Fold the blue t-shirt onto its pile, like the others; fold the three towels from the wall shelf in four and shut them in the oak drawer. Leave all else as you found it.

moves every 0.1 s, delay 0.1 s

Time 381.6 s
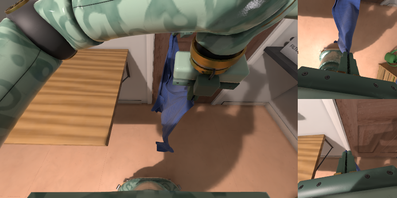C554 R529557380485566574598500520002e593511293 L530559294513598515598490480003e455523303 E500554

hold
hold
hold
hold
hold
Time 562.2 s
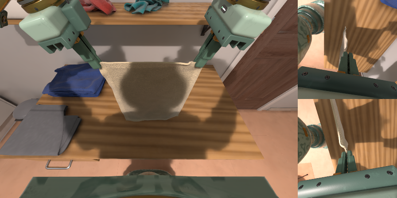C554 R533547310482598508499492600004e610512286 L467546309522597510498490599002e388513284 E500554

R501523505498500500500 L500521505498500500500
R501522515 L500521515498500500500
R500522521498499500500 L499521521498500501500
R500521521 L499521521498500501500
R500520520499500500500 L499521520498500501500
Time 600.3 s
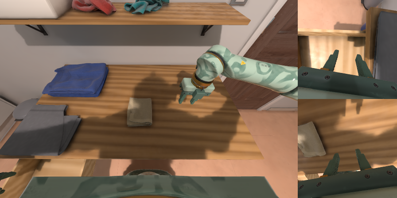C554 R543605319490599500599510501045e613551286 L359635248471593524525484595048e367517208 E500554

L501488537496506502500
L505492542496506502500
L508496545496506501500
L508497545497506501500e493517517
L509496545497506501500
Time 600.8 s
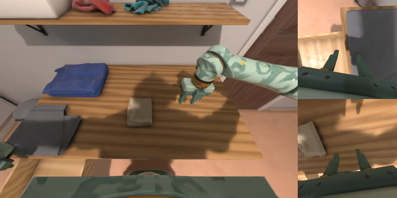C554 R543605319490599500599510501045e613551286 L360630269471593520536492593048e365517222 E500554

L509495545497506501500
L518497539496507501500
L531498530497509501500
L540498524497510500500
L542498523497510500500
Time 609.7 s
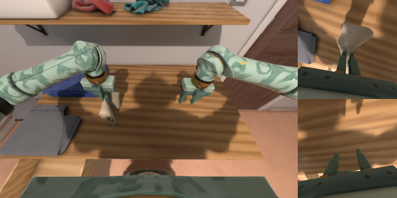C554 R543605319489599500599511501045e613551286 L448601322490599500599510502008e393560289 E500554

L457499489
L457499489
L457499489
L457499488
L457499483
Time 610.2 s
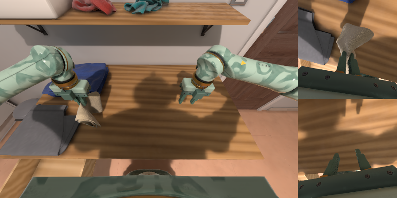C554 R543605319489599500599511501045e613551286 L424601316489599500599511502008e377559272 E500554

L456499479500500501500
L455499476
L455500476500500501500
L455500476500500501500
L455499476500500501500
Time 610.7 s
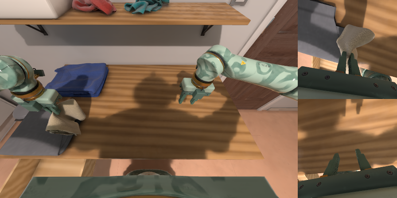C554 R543605319489599500599511501045e613551286 L400601304488599500599512502008e364549248 E500554

L455499476500500501500
L455499477500500501500
L455499477500500501500
L457499475500500502500
L467500470
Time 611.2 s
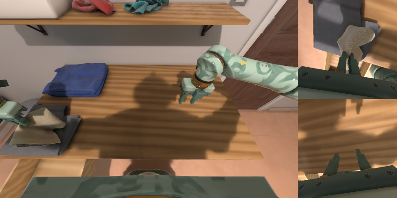C554 R543605319489599500599511501045e613551286 L375601291485599500599515501008e362525227 E500554

L478501465500500502500
L483501462
L484501462500500501500
L484502463500499502500e513485472
L484502462e513488473
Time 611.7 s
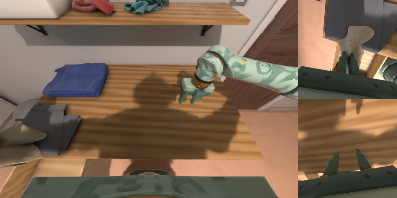C554 R543605319489599500599511501045e613551286 L363602272482598500598518502008e369510212 E500554

L484501462499500502500e514488474
L485502462e515490475
L491507458500500501500e517492474
L497511454e519493472
L501512451e519496472
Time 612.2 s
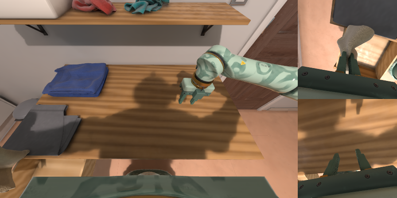C554 R543605319490599500599510501045e613551286 L356605250480598500598520502008e377504197 E500554

L502515454e517500475
L503523470500500501500e504510487
L505532488499500502500e489516503
L505537496499500502500e481519514
L506538496500500502500e483524510
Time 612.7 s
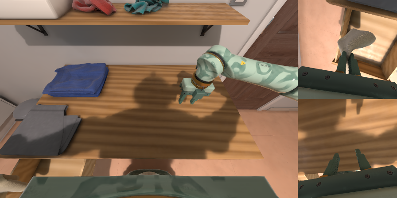C554 R543605319489599500599511501045e613551286 L358618234479598500598521501008e381507188 E500554

L506536495500500502500e486529504
L506536495500500502500e488532503
L506536496500500502500e489532505
L505534497500500502500e491529505
L503520498
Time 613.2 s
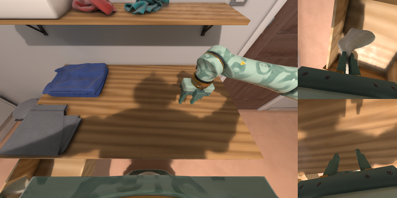C554 R543605319489599500599511501045e613552286 L361639232476597500597524502008e373523192 E500554

hold
L501499499
hold
hold
hold
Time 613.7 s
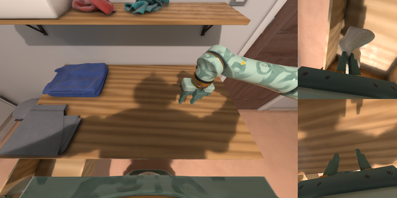C554 R543605319490599500599510501045e613551286 L362642231475597500597525502008e372527193 E500554

hold
L500499500500500501500
hold
hold
hold
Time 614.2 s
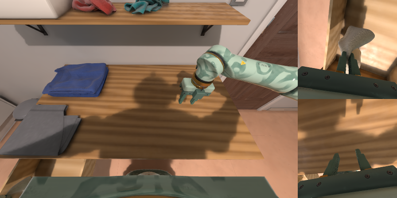C554 R543605319490599500599510501045e613551286 L362642232475597500597525502008e372527193 E500554

hold
hold
hold
hold
hold
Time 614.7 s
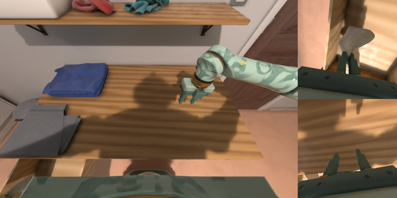C554 R543605319490599500599510501045e613551286 L362642232475597500597525502008e372527193 E500554

hold
hold
hold
hold
hold
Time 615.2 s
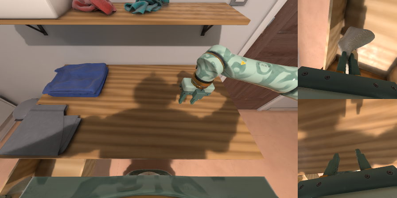C554 R543605319490599500599510501045e613551286 L362642232475597500597525502008e372527193 E500554

hold
hold
hold
hold
hold
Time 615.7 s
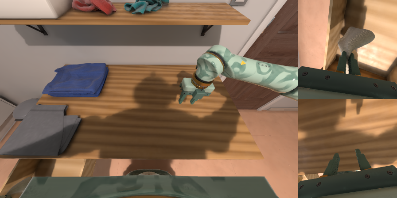C554 R543605319490599500599510501045e613551286 L362642232475597500597525502008e372527193 E500554

hold
hold
hold
hold
hold
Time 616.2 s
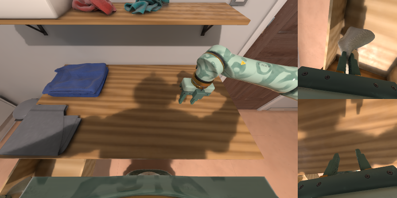C554 R543605319490599500599510501045e613551286 L362642232475597500597525502008e372527193 E500554

hold
L509500500500500498500
L519500500500500496500
L523499500500500495500e501500498
L523499500500500495500
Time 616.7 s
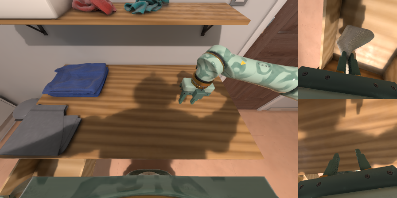C554 R543605319490599500599510501045e613551286 L367642232479598500598521501008e371527194 E500554

L523499500500499495500
L523499501500500495500
L523499501500500495500e500502500
L523499501500500495500
L525500500500500495500
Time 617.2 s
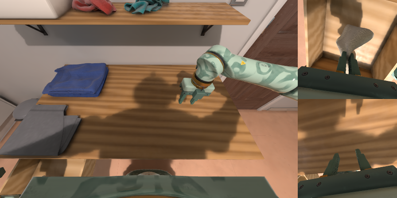C554 R543605319490599500599510501045e613551286 L379642232487599500599513502008e371528193 E500554

L527502500500500495500e493501512
L528503501500500495500e491502516
L528503500500500494500e492504518
L528502500500500494500e492504518
L525503500500500495500e492506520
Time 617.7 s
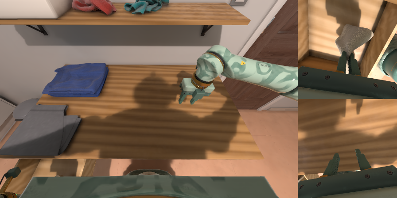C554 R543605319490599500599510501045e613551286 L394643232496600500600504502008e368530199 E500554

L515508499500500496500e492506521
L503513499500500497500e492505522
L497514500500500498500e493505521
L495514500500500498500e494505520
L492514499500500498500e496505517
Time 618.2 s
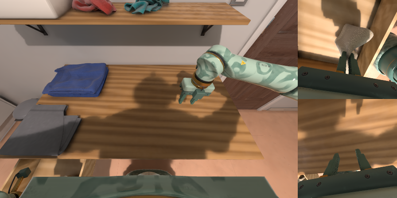C554 R543605319490599500599510501045e613551286 L398649232501600500600499501008e364533211 E500554

L489514499500500498500e496503517
L487514500500500498500e497504516
L486513500e498505514
L487513500500500498500e498504512
L487513499e499506513
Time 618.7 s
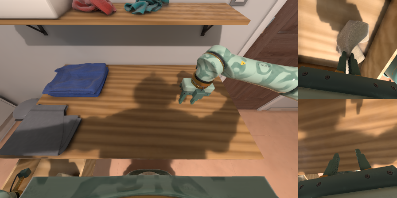C554 R543605319490599500599510501045e613551286 L392657232504600500600496501008e362536220 E500554

L486513499e498504511
L486512500501500498500e500506509
L486512500e498506509
L486512499500500498500e499507509
L486513499500500498500e500507508
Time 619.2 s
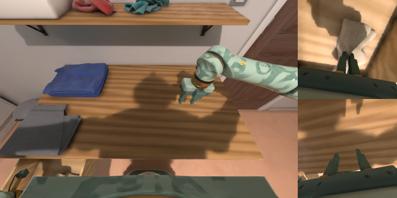C554 R543605319490599500599510501045e613551286 L384664232507600500600493501008e362539226 E500554

L486512500500500498500e499508508
L487512499500500498500e499508509
L487512499
L487512500500500498500
L488511500
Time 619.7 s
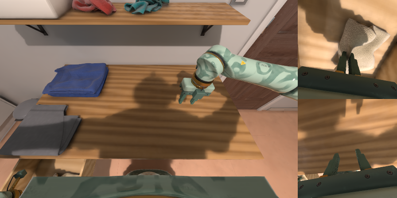C554 R543605319490599500599510501045e613551286 L376671232510600500599490502008e362544230 E500554

L493507499500500499500
hold
hold
hold
hold
L497501500500500501500
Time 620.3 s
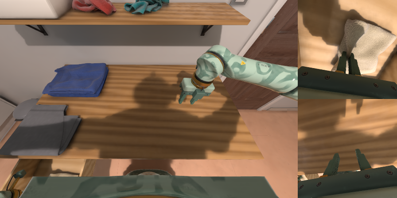C554 R543605319490599500599510501045e613551286 L374673232511599500599489502008e362546232 E500554

L493502500500500502514
L491501499500500502500
L490500499500500502522
L488500500500500504500
L486498500500500505500
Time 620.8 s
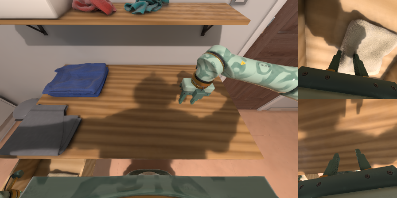C554 R543605319490599500599510501045e613551286 L370674232507600500600493502033e362547232 E500554

L490489500501500504500
L496481501500500503500
L499477501500500503500
L500476501500500503500
L501472502500500504500
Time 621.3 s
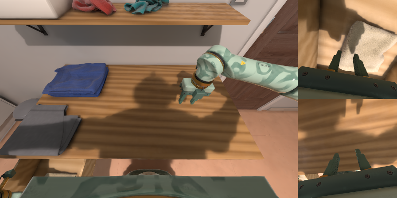C554 R543605319490599500599510501045e613551286 L366666232500600500600500502033e362540228 E500554

L503466502500500506503
L505464503500500506500
L505464503500500506503e506470483
L505464502500500506500e508471482
L505466502500500506500e508472487
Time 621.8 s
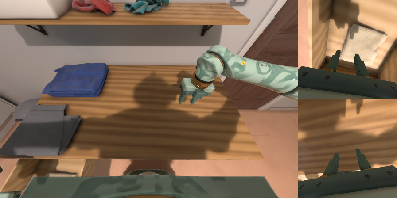C554 R543605319490599500599510501045e613551286 L368647234489599500599511501038e363524221 E500554

L503479501500500504500
L501493500
hold
hold
hold
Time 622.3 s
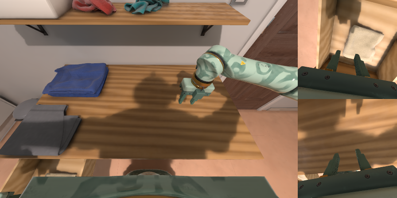C554 R543605319490599500599510501045e613551286 L369640234485599500599515501038e366516218 E500554

R501496499 L500497500e499496506
R500490499e499490498 L500491500e498489512
R500484500e498484497 L500485500e498483512
R500479499e498479496 L500480499e499479510
R500475499e498476496 L500476499501500500500e500475509
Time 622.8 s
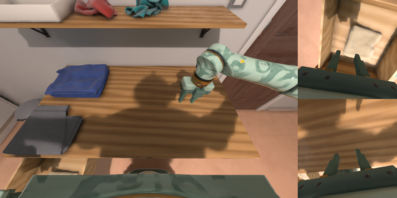C554 R543605321490599500599510501045e613552287 L369639236485599500599515501038e365516223 E500554

R500472500e498474497 L500473500e501472508
R500476500e498476497 L500475500e501475506
R500479500e498478497 L500479500e500479504
R500480500e498479497 L500480500e500480503
R500481499e498480497 L500481500e500481502
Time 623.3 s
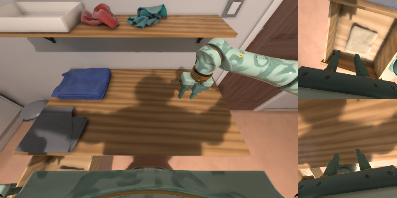C554 R543603325490599500599510501045e612551290 L369638240485599501599515501038e365514231 E500554

R500482499e499481497 L500482500e500482502
R500482500e499482497 L500483499e500483502
R500482500e498481497 L500482499e500482503
R500480500e498479497 L500480500e500480503
R500480500e498478497 L500479500e500480503
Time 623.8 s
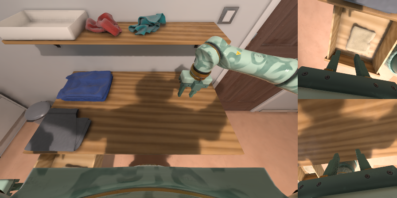C554 R543603328490599500599510501045e611550291 L369638243485599501599515501038e365514235 E500554

R501479500e498478497 L500479499e500479504
R501478500e499477497 L500478499499499500500e501478505
R500479500e498478498 L500479500e501479505
R500482500e498479498 L500481500e500481505
R500487499e498482498 L500486499e499486505
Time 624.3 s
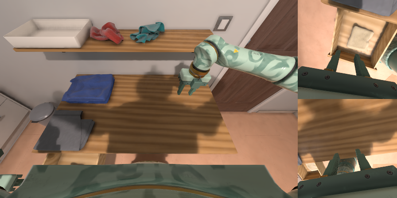C554 R543604331490599500599510501045e610550293 L369639246485599500599515502038e366514240 E500554

R500493499e499489499 L500492499e499492506
Le500496504
hold
hold
hold
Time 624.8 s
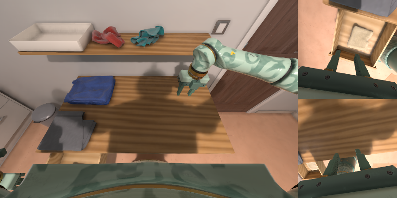C554 R543606332490599500599510501045e610549293 L369640247485599500599515502038e365515243 E500554

hold
E500494
E500473
E500446
E500429
E500434
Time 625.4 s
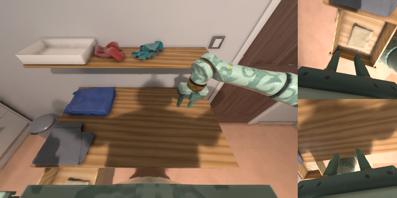C546 R543608330490599500599510501045e610552291 L369643245485599500599515502038e365517242 E500547

E500457
hold
hold
hold
hold
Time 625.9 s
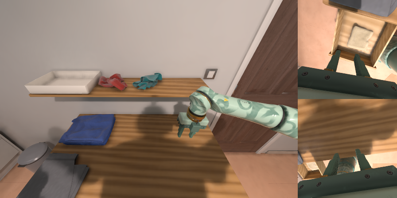C535 R543612328490599500599510501045e610556289 L369647243485599500599515502038e365521240 E500536

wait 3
L500501503501500500500
L501502509502500501500
L502504517504499501500e497506493
L504506525506497501500e496512490
L506507533508497501500e495516488
L508506540509497501500e495520488
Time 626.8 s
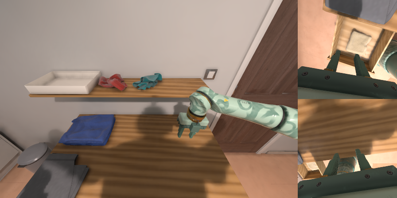C535 R543612328490599500599510501045e610556289 L370649250483598505599516505038e364524237 E500536

L510505548510497500500e495524489
L514503555510496499500e495527491
L519499560510497499500e496531495
L523494565510498498500e498534501
L528488568509499496500e500534507
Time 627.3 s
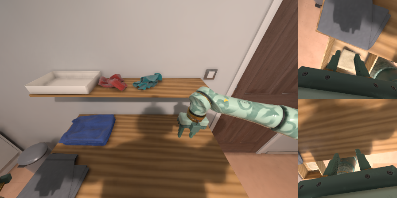C535 R543612328490599500599510501045e610556289 L377651278483596521598514514038e362539233 E500536

L535481570508501495500e501534513
L540473571507504494500e504532520
L544464570507507493500e507528527
L547457565507509493500e509522532
L549451559507511494500e511516536
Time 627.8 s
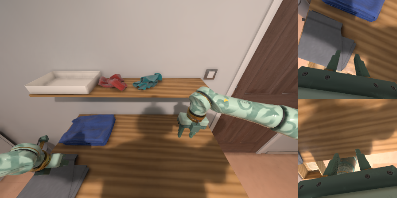C535 R543612328490599500599510501045e610556289 L396639315494594535599502511038e363556241 E500536

L550445552506513495500e512510537
L549441544506515495500e513505536
L546441536506516496500e514498536
L542444527505515498500e514493534
R500499500 L537448519505514499500
